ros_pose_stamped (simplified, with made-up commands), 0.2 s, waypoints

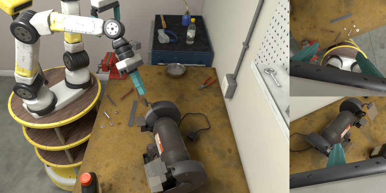R 701 51 355, 61 -11 -79, 14 -96 25, 0. L 399 173 483, 0 0 -100, 0 -100 0, 110. Camera 1117 -438 930, -46 56 -68, 77 63 -1
right_pose: {position: {x: 0.7010, y: 0.0507, z: 0.3547}, orientation: {x: 0.939, y: 0.107, z: 0.312, w: 0.097}}
right_gripper: {position: 0.0000}
left_pose: {position: {x: 0.3985, y: 0.1729, z: 0.4832}, orientation: {x: 1.000, y: 0.000, z: -0.001, w: 0.000}}
left_gripper: {position: 0.1100}

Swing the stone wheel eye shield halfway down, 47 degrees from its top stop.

right_pose: {position: {x: 0.6970, y: 0.0535, z: 0.3533}, orientation: {x: 0.940, y: 0.107, z: 0.309, w: 0.095}}
left_pose: {position: {x: 0.3988, y: 0.1726, z: 0.4831}, orientation: {x: 1.000, y: 0.000, z: -0.001, w: 0.000}}
